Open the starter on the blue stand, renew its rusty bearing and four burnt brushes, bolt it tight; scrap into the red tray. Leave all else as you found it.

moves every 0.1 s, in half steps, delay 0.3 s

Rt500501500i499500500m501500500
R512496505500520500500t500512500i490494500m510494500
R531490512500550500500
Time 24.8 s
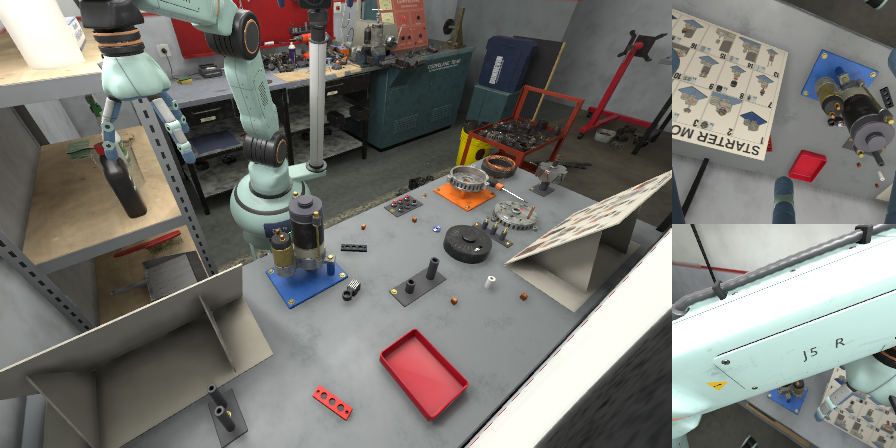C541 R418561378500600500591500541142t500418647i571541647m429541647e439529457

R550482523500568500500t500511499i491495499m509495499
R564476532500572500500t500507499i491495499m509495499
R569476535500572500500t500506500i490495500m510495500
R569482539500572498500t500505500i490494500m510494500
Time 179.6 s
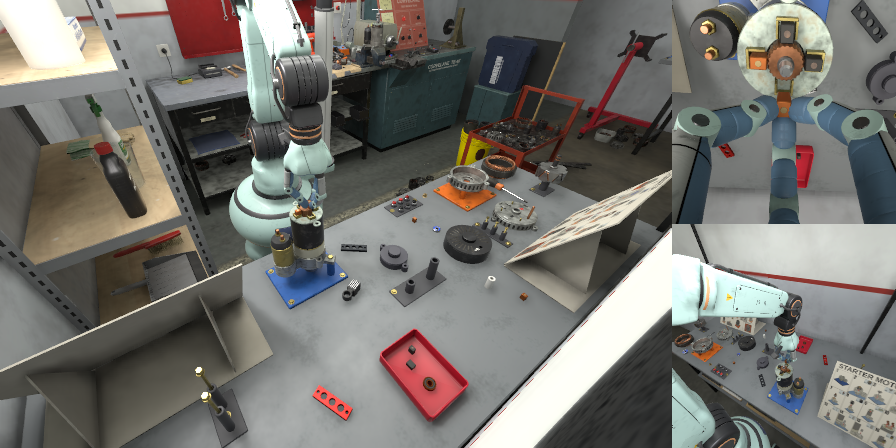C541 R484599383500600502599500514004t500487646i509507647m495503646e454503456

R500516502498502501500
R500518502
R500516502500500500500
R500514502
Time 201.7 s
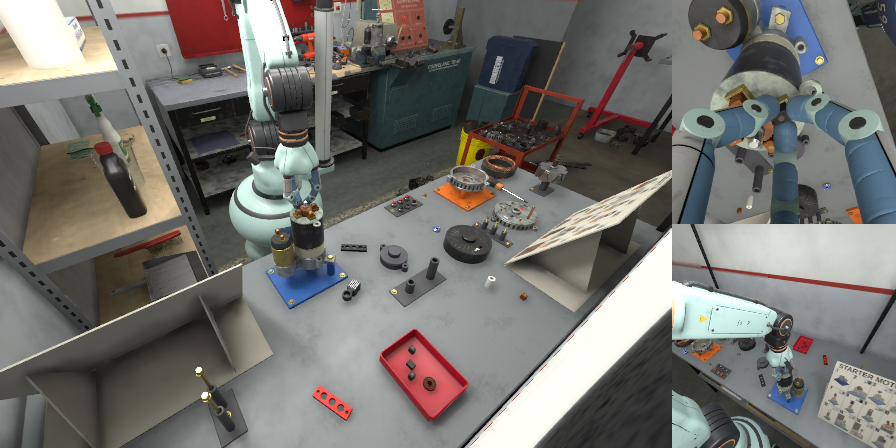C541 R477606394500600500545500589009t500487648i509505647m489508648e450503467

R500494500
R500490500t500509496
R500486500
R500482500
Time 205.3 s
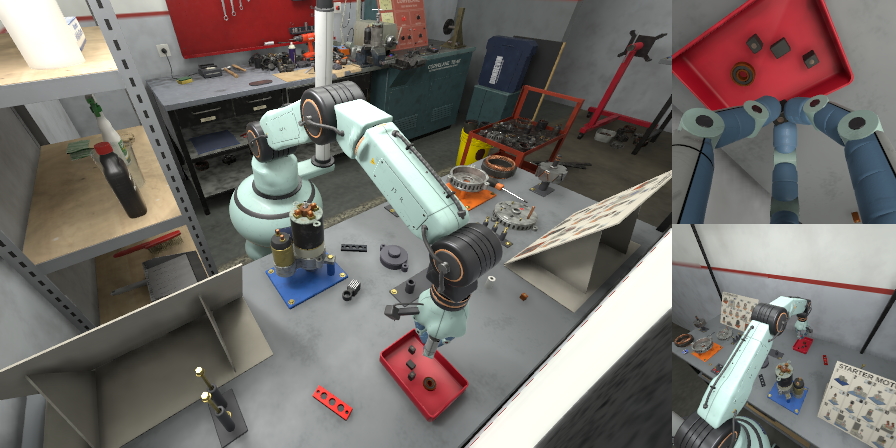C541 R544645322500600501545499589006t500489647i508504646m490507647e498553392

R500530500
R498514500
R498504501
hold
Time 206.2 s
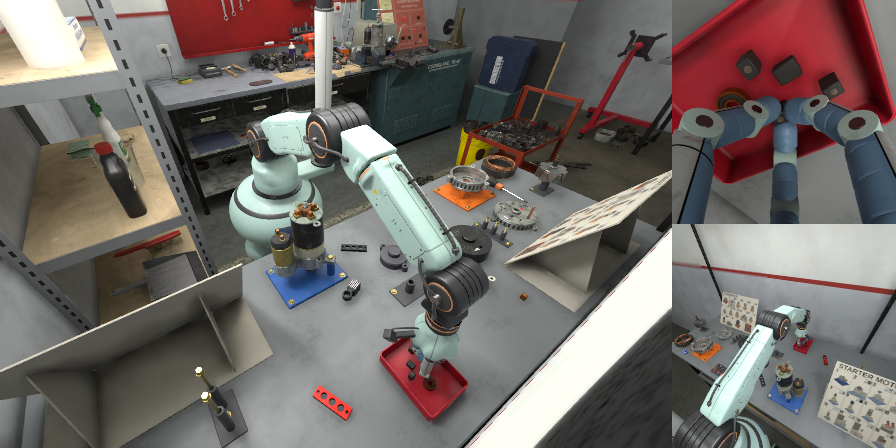C541 R544659322500600500545500589006t500489647i508504646m490507647e500562388

R500494500t500495500i504502500m496502500
R500486500t500493499i507504500m494502499
R500474500t500496499m496501499
R500460500t500498500
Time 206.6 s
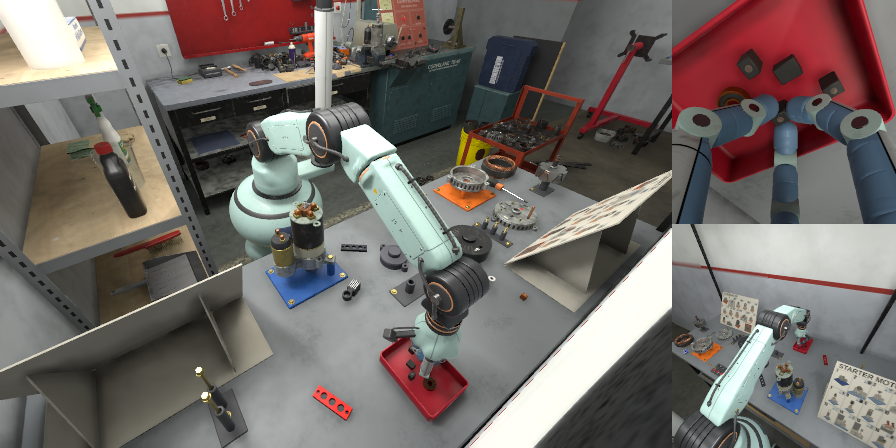C541 R544659322500600500545500589011t500486647i510506646m488509647e500562388

R500448500
R500442500
R500440500m500499500
R500446500
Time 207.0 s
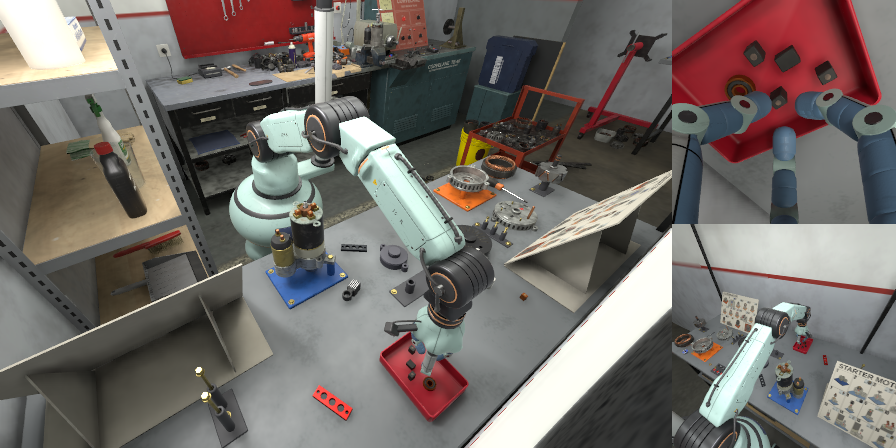C541 R544652322500600500545500589021t500481646i516509646m484510646e499559389

R500456500
R500476500
R500494500
hold
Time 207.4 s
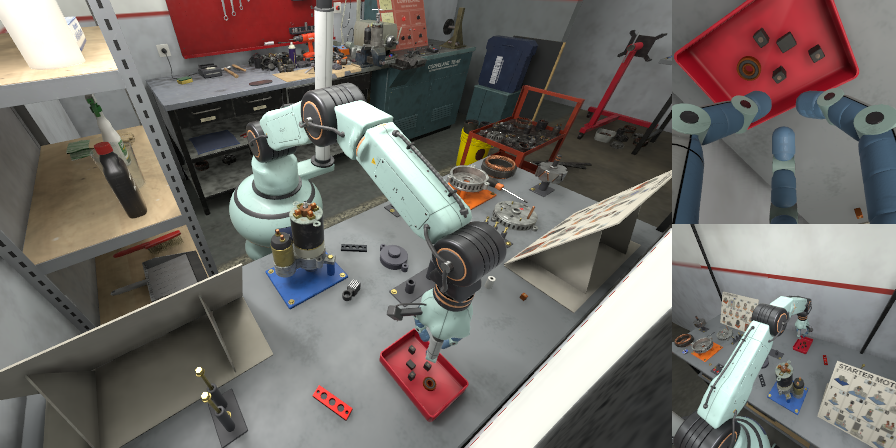C541 R544639322500600500545500589022t500481647i516509646m483509646e498554391

hold
hold
B500503500
B500507500
B500512500
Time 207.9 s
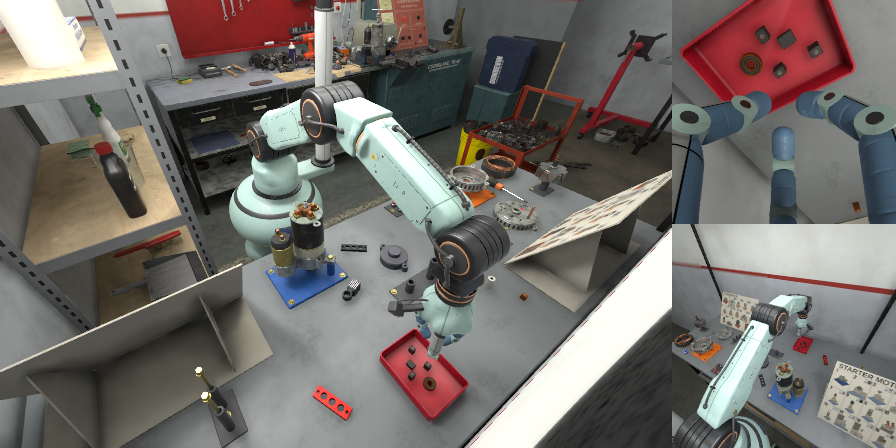C541 R544638322500600500545500589022t500481647i516509646m483509646e498553392

B500516500
B500521500
B499525500
B499528500
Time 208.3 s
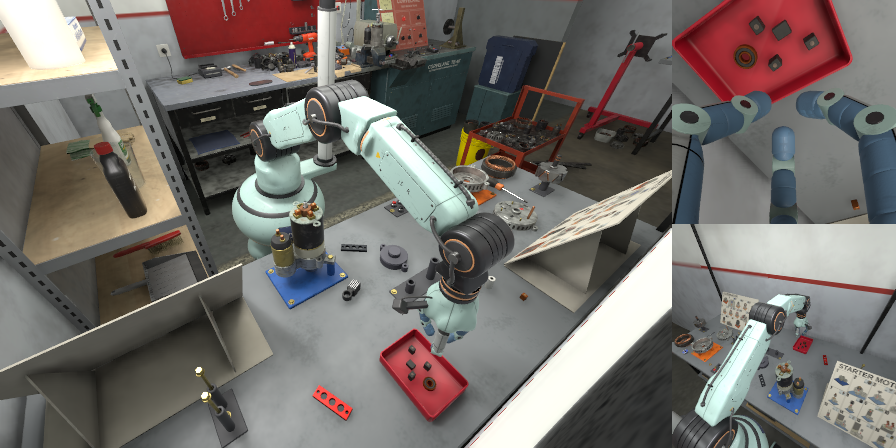C541 R547638324500600500545500589022t500481647i516509646m483509646e500553393

B500531500
B500533500
B499536500
B499537500
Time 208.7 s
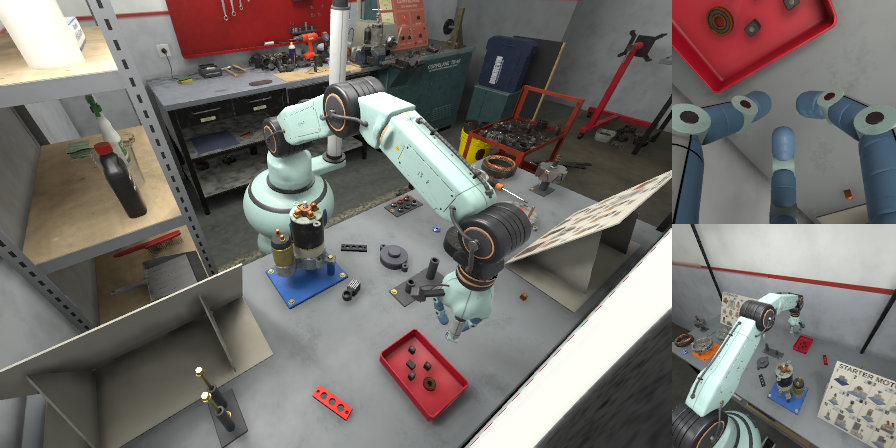C541 R557638330500600500545500589022t500481647i516509646m483509646e509553399

B500537500
B500536500
B500536500
B499534500
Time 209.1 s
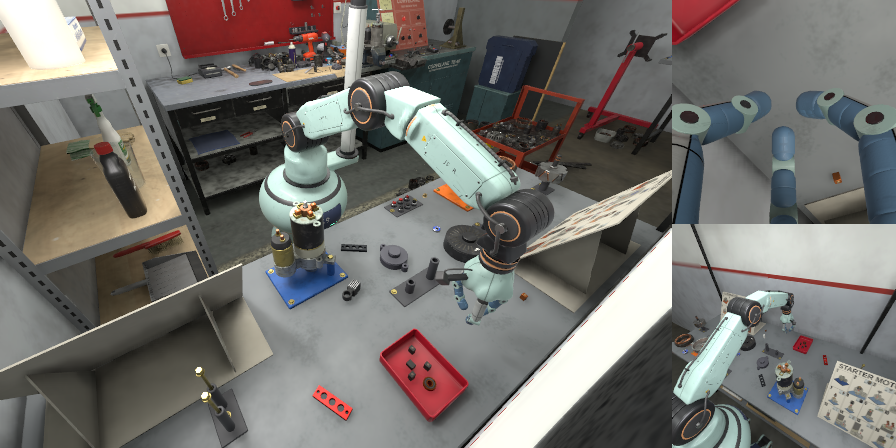C541 R570638339500600500545500589022t500481647i516509646m483509646e521553408

B499533500
B500530500
B500526500
B500522500
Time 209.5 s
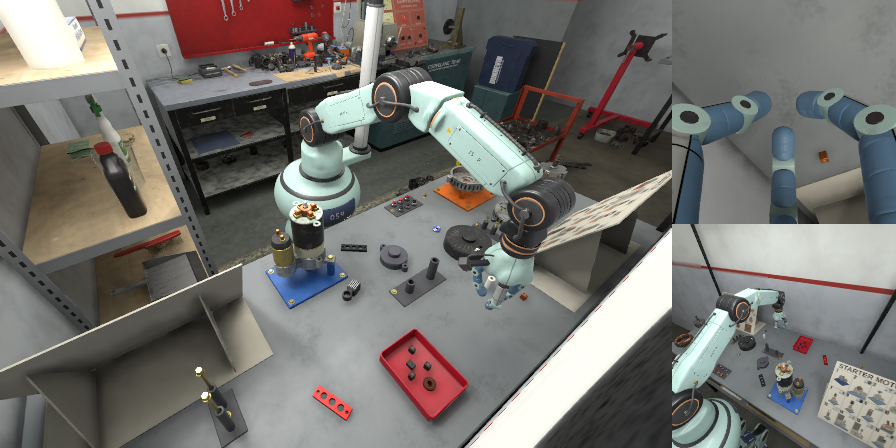C541 R583638348500600500545500589022t500481647i516509646m483509646e534553417

B500518500
B500514500
B499509500
B500504500
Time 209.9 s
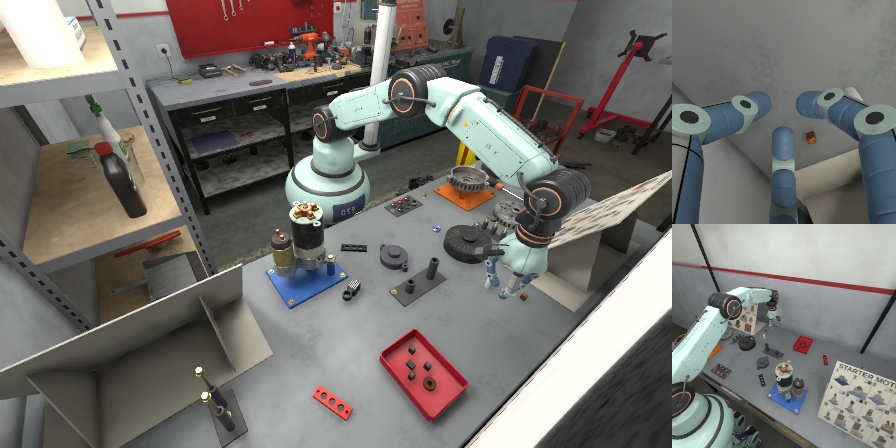C541 R592638354500600500545500589022t500481647i516509646m483509646e544553423

hold
hold
hold
hold
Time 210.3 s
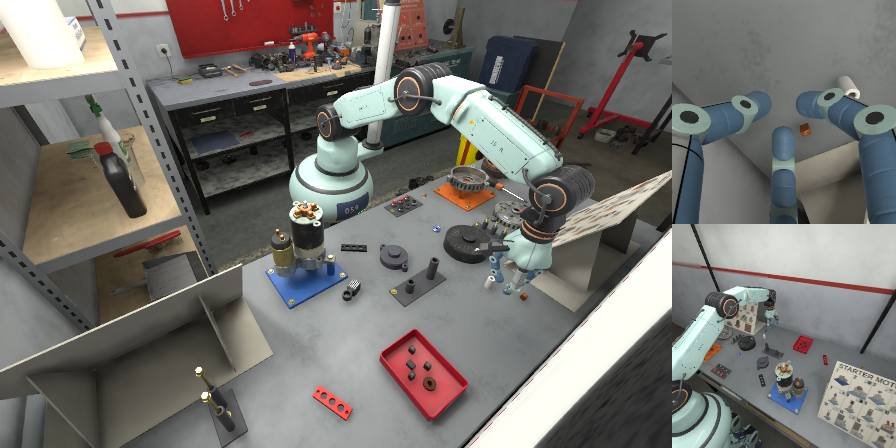C541 R595637356500600500545500589022t500481647i516509646m483509646e548553426

R500494500500532500500
R500488500500564500500
R500484500500574500500
R501480504500574502500
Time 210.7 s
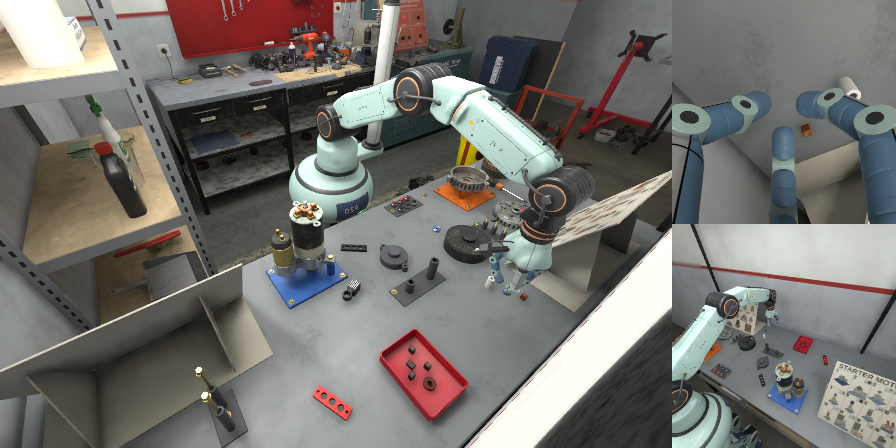C541 R595637355500600500547500588022t500481647i516509646m483509646e548553425

R504478507500576500500
R506478510500576500500
R505480513500574500500
R507480514500576500500
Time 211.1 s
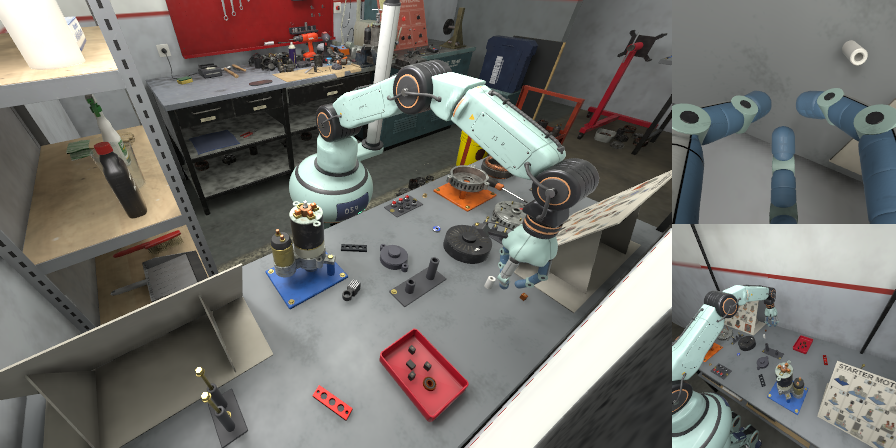C541 R595634356500600500587500549022t500481647i516509646m483509646e548552426

R507480516500576500500
R507480516500576500500
R507482516500576500500
R507482516502576500500
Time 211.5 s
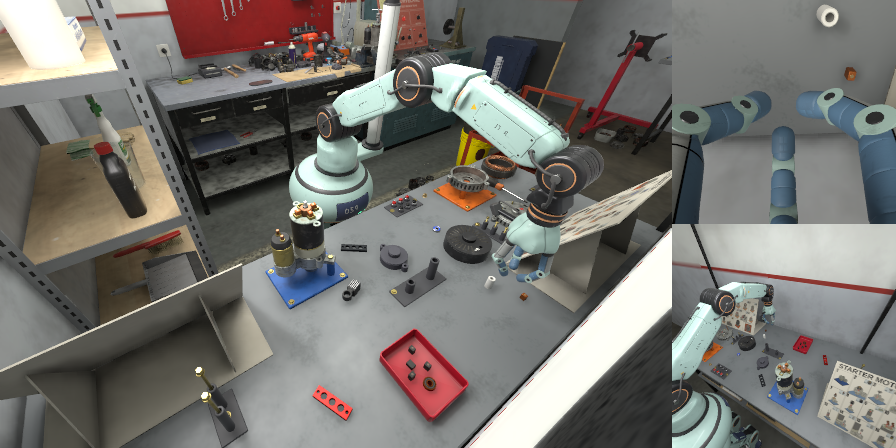C541 R596629359500600499600500494022t500481647i516509646m483509646e548549429

R507482516502574499500
R509482514500576500500
R509482516500576500500
R509482516500574500500
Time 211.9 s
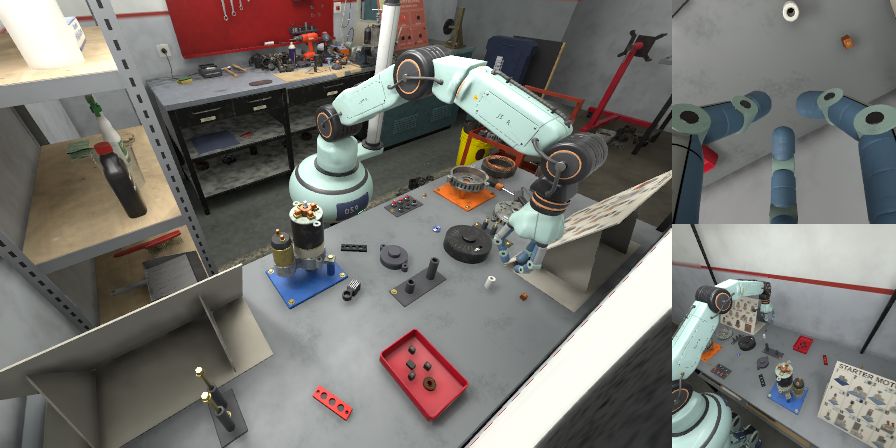C541 R598625362500600500580500441022t500481647i516509646m483509646e548546431

R511482513500574500500
R515486508500576500500
R520492503500576500500
R522500501500574500500
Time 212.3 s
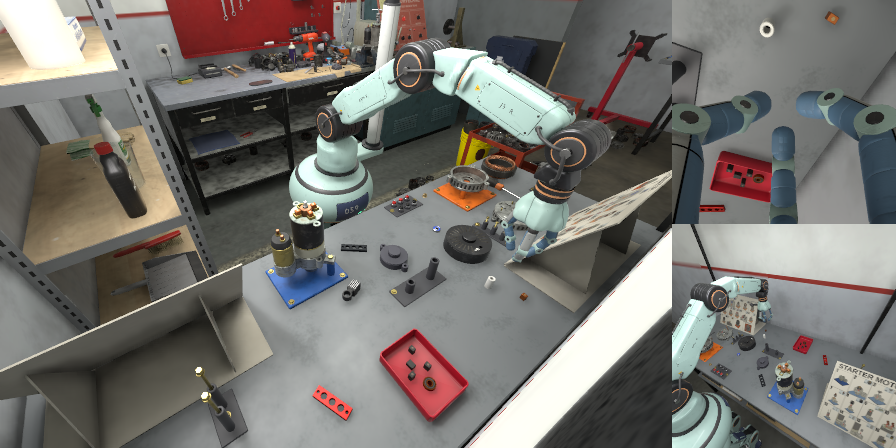C541 R600621366500600500536500407022t500481647i516509646m483509646e548543433

R525506500500574500500
R525508500500576500500
R523508499500576500500
R523508499500574500500
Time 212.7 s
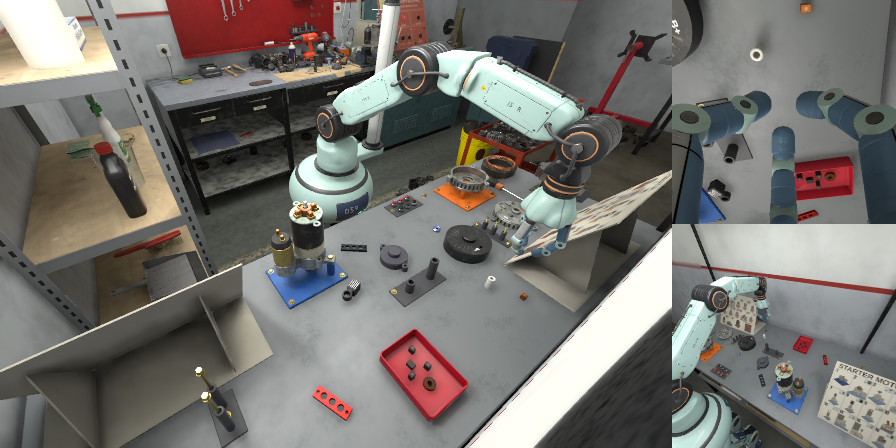C541 R604620367500600500480500402022t500481647i516509646m483509646e550545434

R523510499498576500500
R523512497498576500500
R521514499500574500500
R521516499500576498500
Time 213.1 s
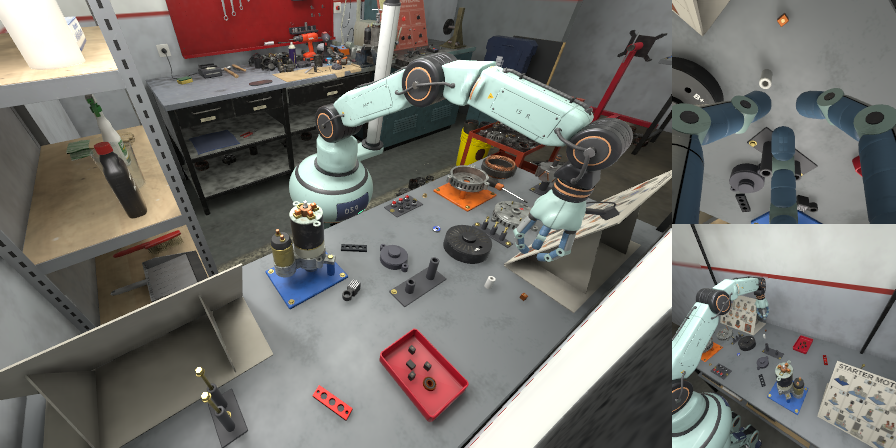C541 R609622366499600500429500429022t500481647i516509646m483509646e554550432

R519516498500576500500
R518516500500570500500
R516522500500544500500
R513522499
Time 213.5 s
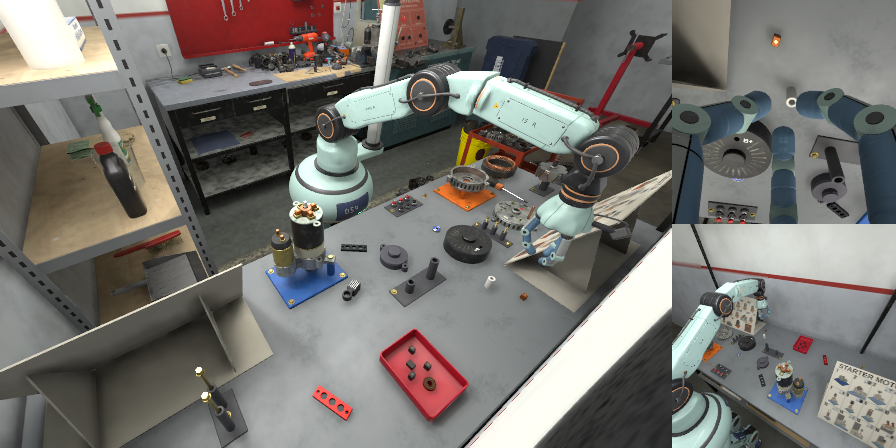C541 R614625366500600500402500479022t500481647i516509646m483509646e557555431

R509524498
R506522499
R504524501
R504526501
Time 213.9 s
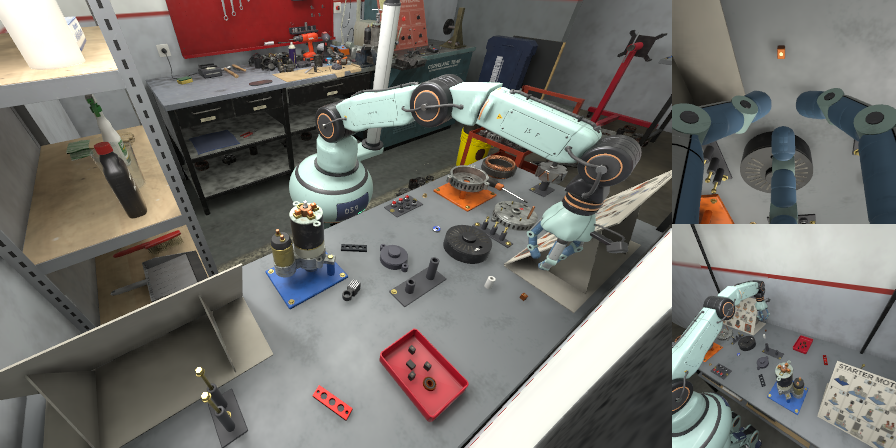C541 R617629366500600500400500505022t500481647i516509646m483509646e559561430

R502526500
R500524500
R500524498
R498526500
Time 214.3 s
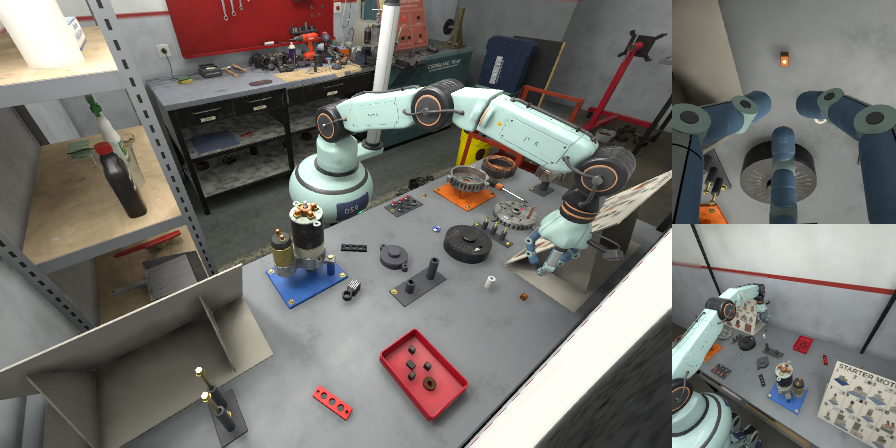C541 R618635366500600500400500505022t500481647i516509646m483509646e560563430

R500526500
R500524500
R500526500
R500524500
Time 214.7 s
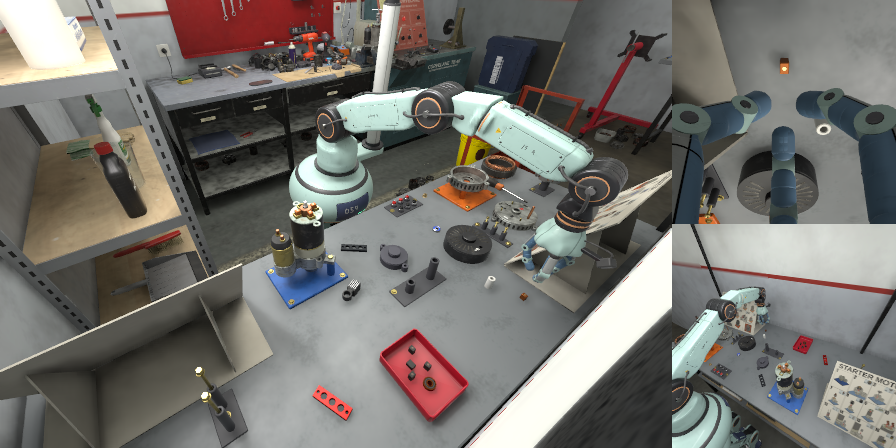C541 R618640366500600500400500505022t500481647i516509646m483509646e561564429

R500526500
R500524500
R500522500
R500520500
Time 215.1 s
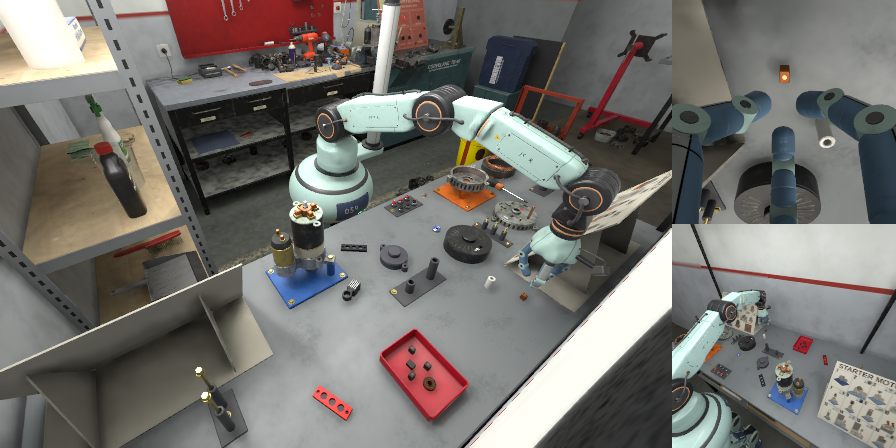C541 R618646366500600500400500505022t500481647i516509646m483509646e561566429

R500516500
R500510498
hold
hold
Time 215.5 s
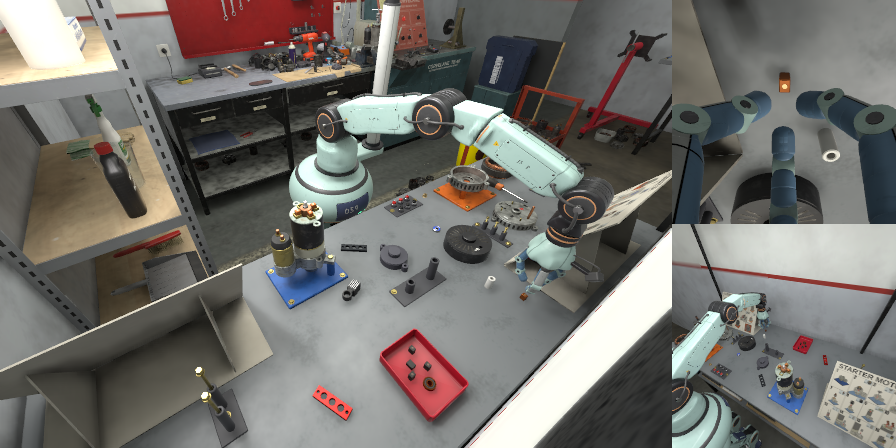C541 R618651366500600500400500505022t500481647i516509646m483509646e561568428

R500500500
hold
R500502500
R500514500498502500500
R500528500
R500534502
R500532500
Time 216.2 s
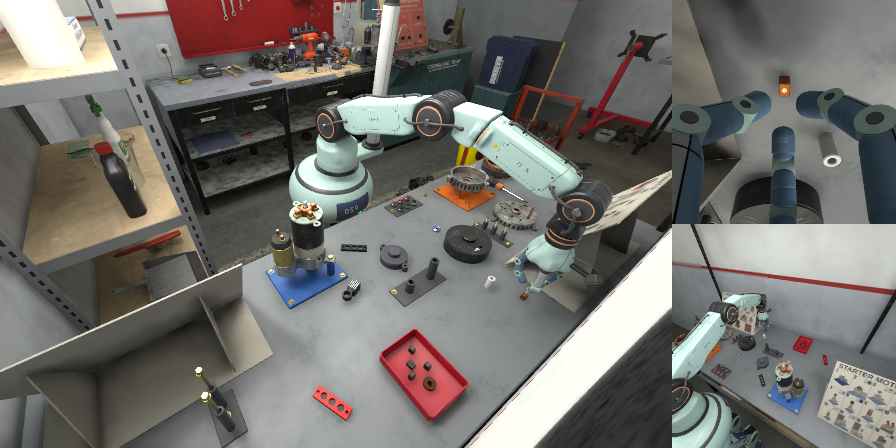C541 R618652366500600500400500505022t500481647i516509646m483509646e562569428

R500526500
R500516500
R500508500
hold
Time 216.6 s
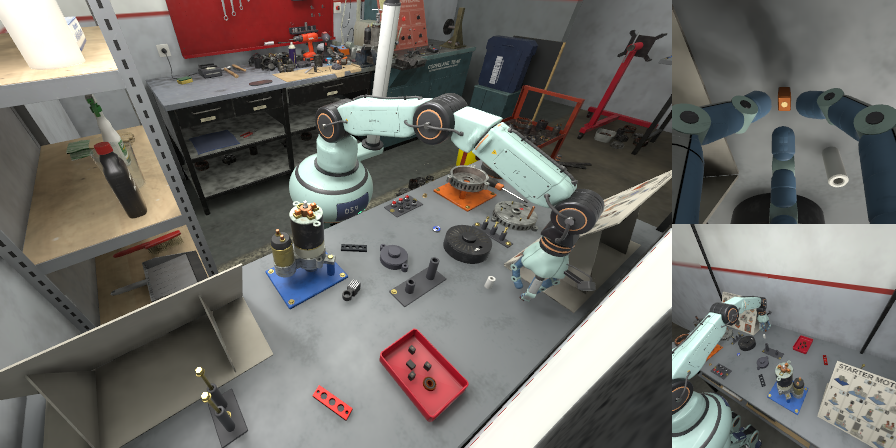C541 R618658366500600500400500506022t500481647i516509646m483509646e562571428

hold
Rt500506500i496498500m504498500
hold
Rt500506500i496498500m504498500
